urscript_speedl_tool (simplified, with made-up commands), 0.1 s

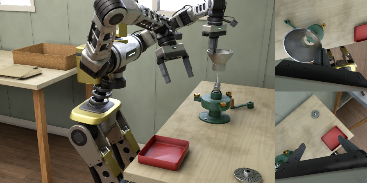R 156 334 1156, 32 86 -39, -78 0 -63, 110. L 335 294 1418, 0 100 0, -77 0 -64, 3. Base. Camera 1425, 0 32 95, 100 0 0

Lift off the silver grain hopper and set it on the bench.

right: speedl(in_tool([0.000, 0.000, 0.000, 0.00, 0.00, 0.00]), a=5)
right: rq_move(0)
left: speedl(in_tool([-0.051, -0.168, -0.009, 0.10, 0.00, -0.33]), a=5)
left: rq_move(255)
set_base([0.000, 0.000, 0.00])
